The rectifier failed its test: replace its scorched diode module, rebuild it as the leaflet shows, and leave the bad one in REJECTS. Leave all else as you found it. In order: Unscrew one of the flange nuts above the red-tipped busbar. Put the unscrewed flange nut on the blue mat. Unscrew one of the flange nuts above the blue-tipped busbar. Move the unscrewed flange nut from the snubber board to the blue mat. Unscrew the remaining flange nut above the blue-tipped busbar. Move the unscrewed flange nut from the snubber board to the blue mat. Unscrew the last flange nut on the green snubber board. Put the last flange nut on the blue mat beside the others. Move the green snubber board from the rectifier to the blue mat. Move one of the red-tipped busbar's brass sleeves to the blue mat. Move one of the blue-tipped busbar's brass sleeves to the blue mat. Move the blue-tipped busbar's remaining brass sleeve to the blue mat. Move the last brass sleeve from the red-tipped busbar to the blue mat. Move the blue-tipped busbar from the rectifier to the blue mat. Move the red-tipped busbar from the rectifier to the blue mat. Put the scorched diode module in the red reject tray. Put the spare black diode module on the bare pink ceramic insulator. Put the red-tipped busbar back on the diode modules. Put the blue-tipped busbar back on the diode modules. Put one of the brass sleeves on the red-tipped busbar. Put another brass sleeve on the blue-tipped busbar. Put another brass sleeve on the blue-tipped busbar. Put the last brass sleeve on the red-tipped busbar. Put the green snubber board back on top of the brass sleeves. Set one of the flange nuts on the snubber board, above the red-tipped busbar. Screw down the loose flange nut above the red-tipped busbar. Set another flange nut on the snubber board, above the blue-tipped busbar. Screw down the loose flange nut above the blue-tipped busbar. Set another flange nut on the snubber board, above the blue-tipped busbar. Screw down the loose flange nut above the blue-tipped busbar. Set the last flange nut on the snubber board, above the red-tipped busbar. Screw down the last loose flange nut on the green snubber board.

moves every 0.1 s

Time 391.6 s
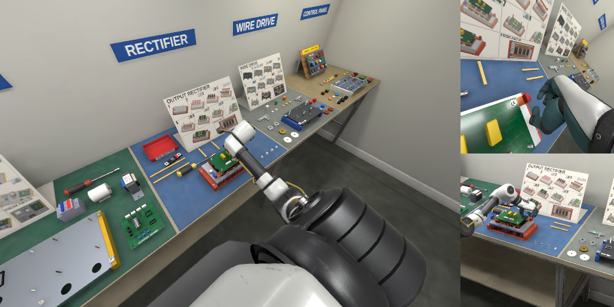C547 R514649404502600509519491598007t517531607i518563608m506543574r491540566l479539560e546622307 E461548

R468501492
R484512495499502500500
R494515498
R499512499
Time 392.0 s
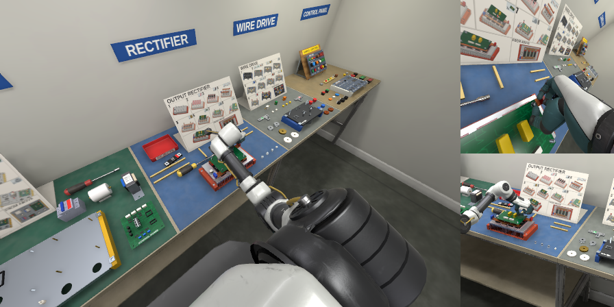C547 R505652402502600508522492597007t517531607i518563608m506543574r491540566l479539560e536624305 E461548

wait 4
Rt501500500
R500499499
hold
R500499499
Rt500499501
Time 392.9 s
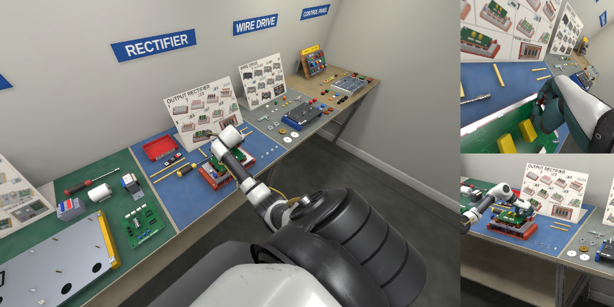C547 R505654402502600508522492597007t518531606i518563608m506543574r491540566l479539560e536624304 E461548

hold
Rt500504501i501495500
Rt500505500
Ri501495500
Rt500501500i500495500
Rt500497500i500494500
